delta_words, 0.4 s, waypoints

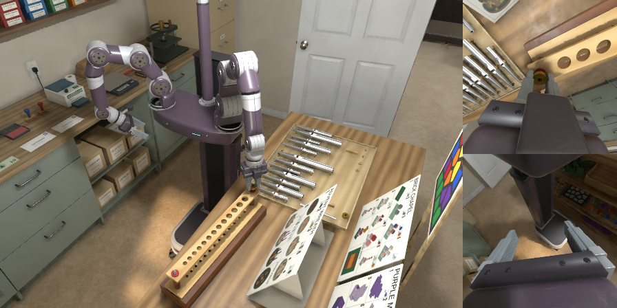R -445 996 1402, 69 68 25, 34 0 -94, 94. L 84 977 990, 0 100 1, -95 0 -31, 27. Base. Camera 1147, 0 63 77, 100 0 0

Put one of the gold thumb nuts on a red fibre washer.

R right 0 L down 4 tipleft 1 open 14 B500500500
